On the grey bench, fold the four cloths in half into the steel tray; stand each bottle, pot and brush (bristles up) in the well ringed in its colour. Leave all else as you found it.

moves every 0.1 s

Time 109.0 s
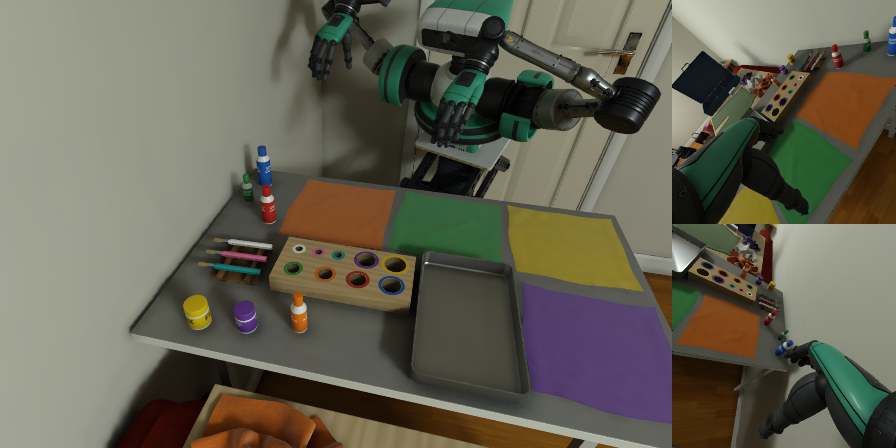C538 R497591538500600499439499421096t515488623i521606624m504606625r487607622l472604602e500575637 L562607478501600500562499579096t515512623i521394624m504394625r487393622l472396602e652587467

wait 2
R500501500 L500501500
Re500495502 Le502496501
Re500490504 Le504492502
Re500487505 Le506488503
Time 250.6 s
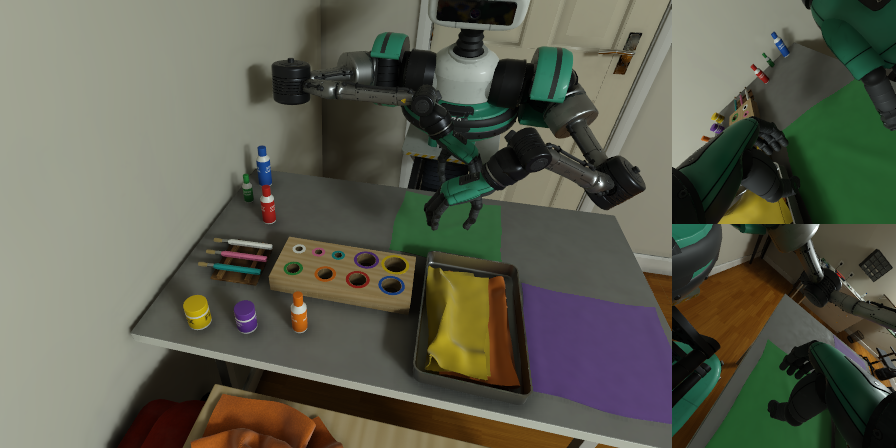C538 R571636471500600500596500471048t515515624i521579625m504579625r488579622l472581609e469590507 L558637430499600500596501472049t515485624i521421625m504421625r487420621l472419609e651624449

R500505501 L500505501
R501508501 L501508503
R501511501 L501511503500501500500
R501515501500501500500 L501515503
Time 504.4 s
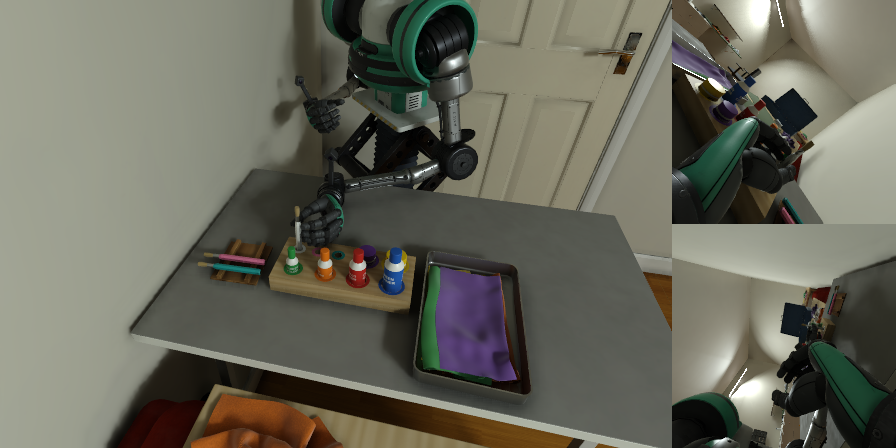C538 R496610520569452446446514417018t515530625i521563625m504563625r487563621l472566610e521627637 L479634422428492431431511571015t515469624i521438626m504439625r487440622l472441609e575635495

L513494515500500499500t500501500i500498500m500498500r500496500l500496500
L509494516501502495500r500495500l500493500
L504494516502503491500m500498501l500493500
L499495515502504488500e514495498
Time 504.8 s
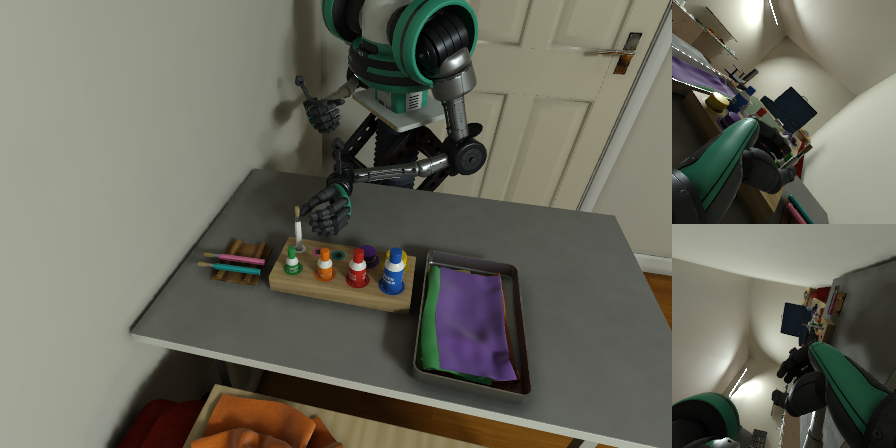C538 R496609520569452446446514417018t515530625i521563625m504563625r487563621l472566610e521627637 L482632429426500433434515573018t515470624i521436626m504437625r487436622l473434609e581633499

L495496514503504486500e511495495
L493497513504505485500e508497498
L493496512504505485500
L492497511504505485500
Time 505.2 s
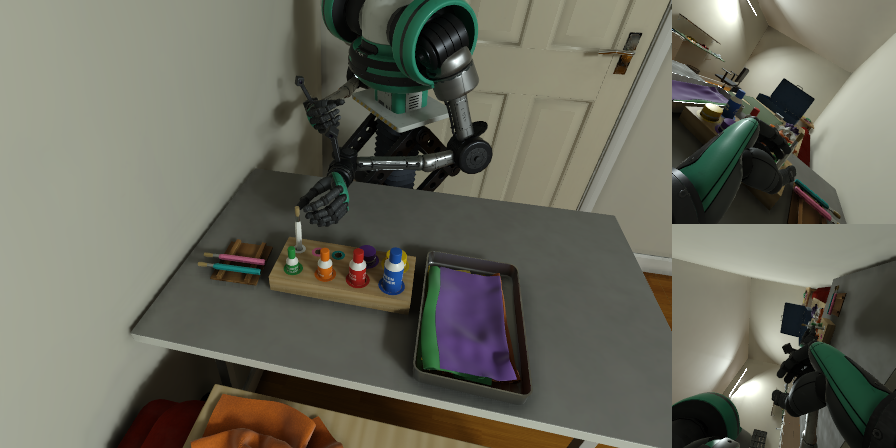C538 R496610520569452446446514417018t515530625i521563625m504563625r487563621l472566610e521627637 L480631434423519439443525579018t515470624i521436626m504437626r487435622l472433609e584632498

L490497510503505486500
L487498506503505486500e495501492
L484499503504504486500e490503488
L482499500504504485500
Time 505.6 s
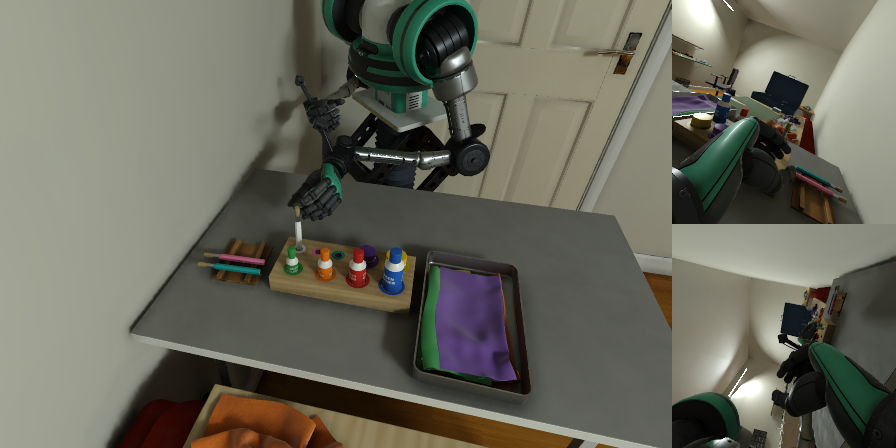C538 R496609520569452446446514417018t515530625i521563625m504563625r487563621l472566610e521627637 L474631437425538445454531583018t515470624i521436626m504437626r487435622l472433609e582632496

L481500500504505485500
L481500500504505485500
L481500500504505485500
L481500500504505485500
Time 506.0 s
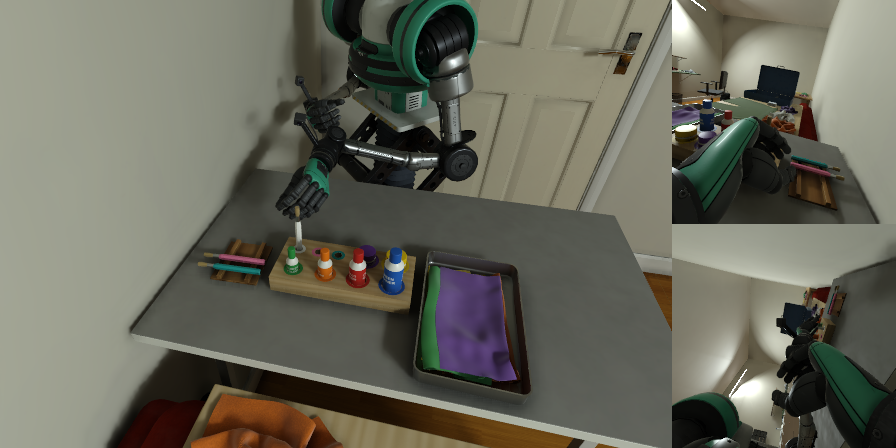C538 R496610520569452446446514417018t515530625i521563625m504563625r487563621l472566610e521627637 L466632437432556453468535588018t515470624i521436626m504437626r487435622l472433609e574635493

L481500500504505486500
L480500500504505486500
L480500499504504485500
L482501496504504485500
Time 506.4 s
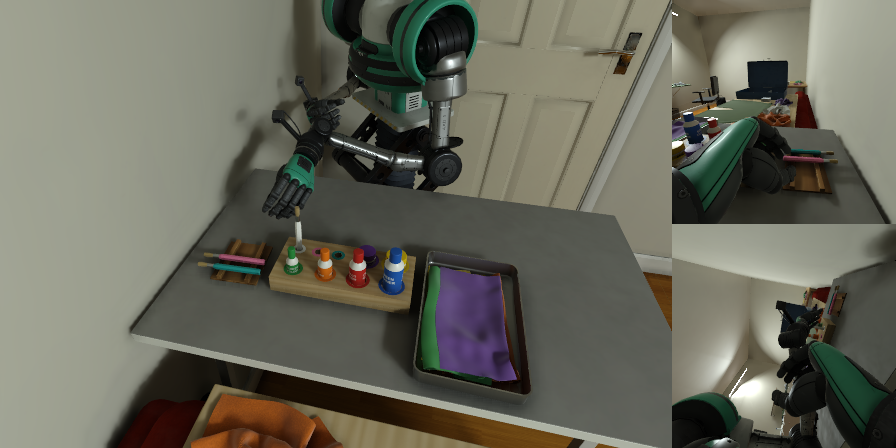C538 R496609520569452446446514417018t515530625i521563625m504563625r487563621l472566610e521627637 L459633438442571460481535592018t515470624i521436626m504437626r487435622l472433609e564636490

L483502493504505485500
L484504488504505486500
L485506484504505486500
L486507482504505486500
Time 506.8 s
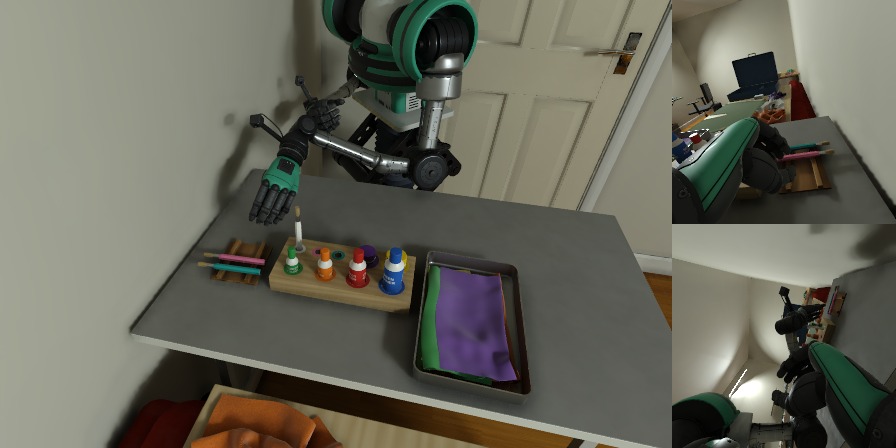C538 R496609520569452446446514417018t515530625i521563625m504563625r487563621l472566610e521627637 L452636433456584468495533594018t515470624i521436626m504437626r487435622l472433609e553636485

L486507482503505485500
L486506482503504485500
L486507482504504485500e473493489
L486508482504504486500e473492491
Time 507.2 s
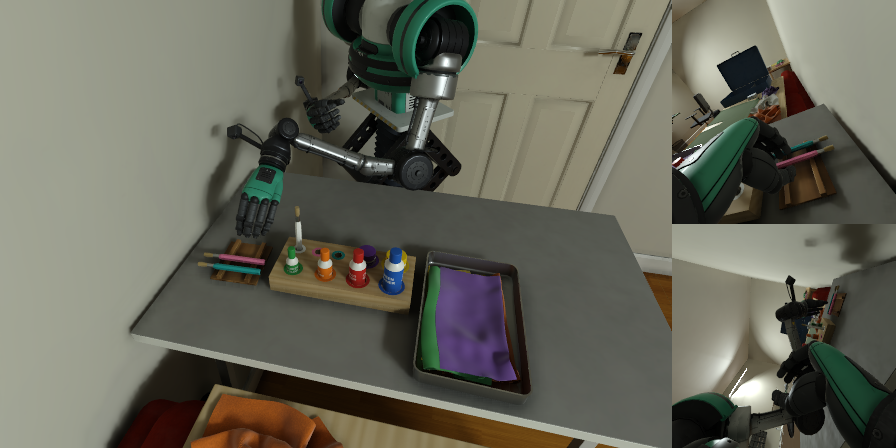C538 R496610520569452446446514417018t515530625i521563625m504563625r487563621l472566610e521627637 L447639426473593475507528596018t515470624i521436626m504437626r487435622l472433609e542633479

L485509483504505486500
L488512485503504488500
L491514488502503491500
L493514491502502494500
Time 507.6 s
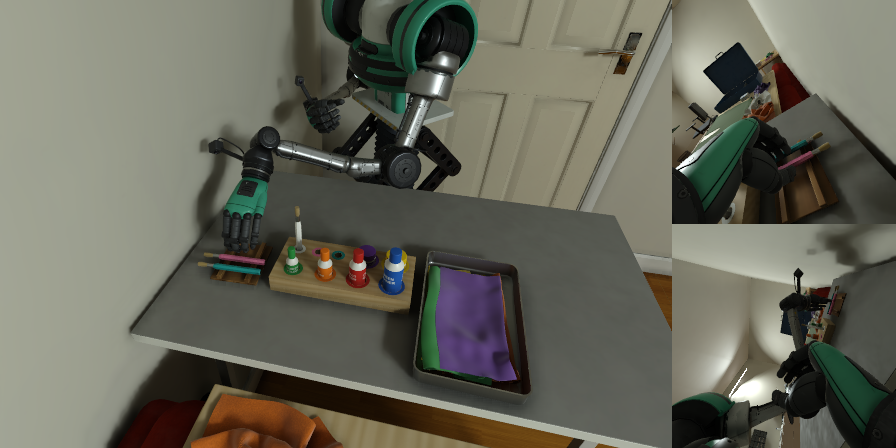C538 R496610520569452446446514417018t515530625i521563625m504563625r487563621l472566610e521627637 L443644420487597480516522596018t515470624i521436626m504437626r487435622l472433609e534629475

L495511494501502496500
L498507497501501498500
hold
L500499500500500500500
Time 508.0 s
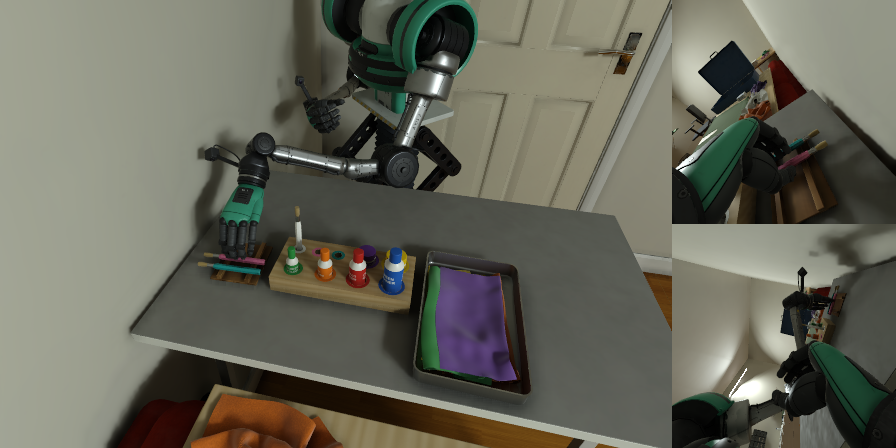C538 R496610520569452446446514417018t515530625i521563625m504563625r487563621l472566610e521627637 L442647419489598481518521596018t515470624i521436626m504437626r487435622l472433609e532628474

L500499500
hold
L499502500
L499504499
L499506499
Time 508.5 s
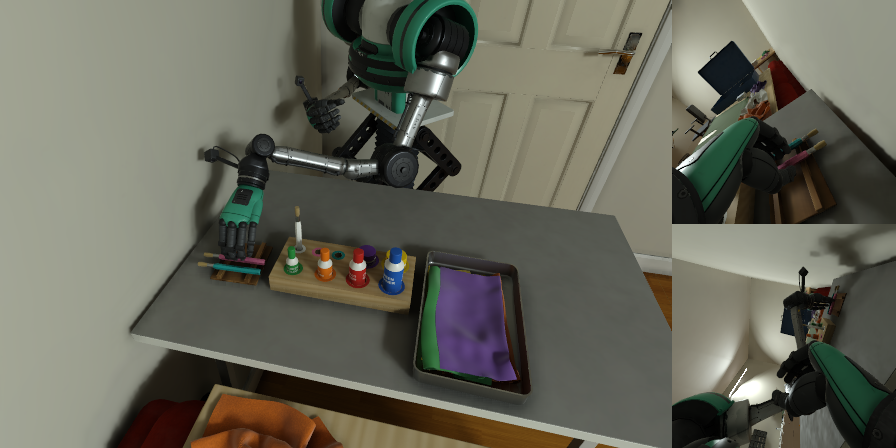C538 R496610520569452446446514417018t515530625i521563625m504563625r487563621l472566610e521627637 L442648419489598481518521596018t515470624i521436626m504437626r487435622l472433609e532628474

L499506499
L500506499
L500506499
L500505499
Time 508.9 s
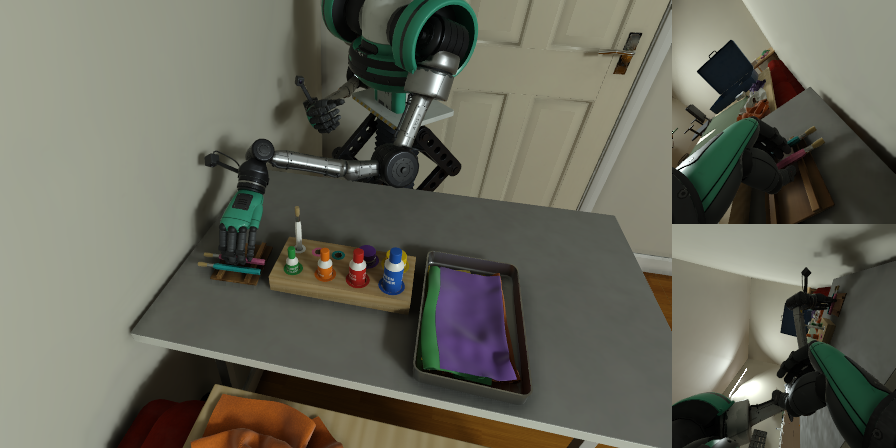C538 R496610520569452446446514417018t515530625i521563625m504563625r487563621l472566610e521627637 L442650418489598481518521596018t515470624i521436626m504437626r487435622l472433609e532629474

L499505499
L499504499
hold
hold
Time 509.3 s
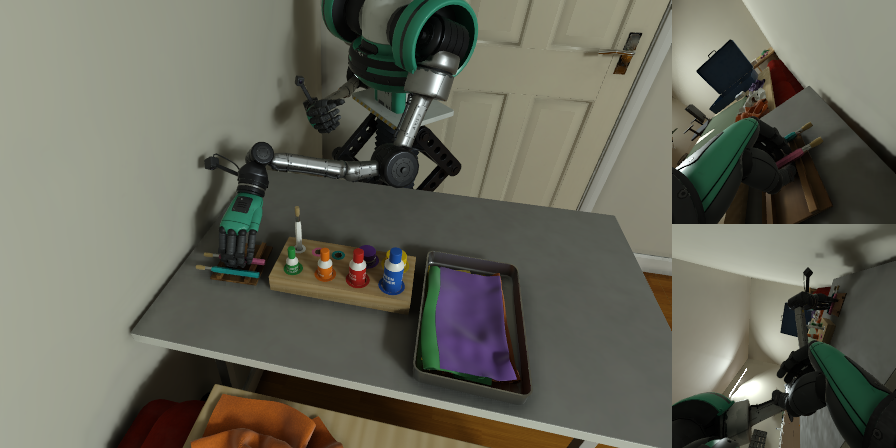C538 R496609520569452446446514417018t515530625i521563625m504563625r487563621l472566610e521627637 L441652418489598481518521596018t515470624i521436626m504437626r487435622l472433609e532629474

Li501500500
Lt500497501i501505500m500505500r500505500l500505500
Lt500496501i500506500m500506500
Lt500496500i500506499m500506499r500505500l500505500
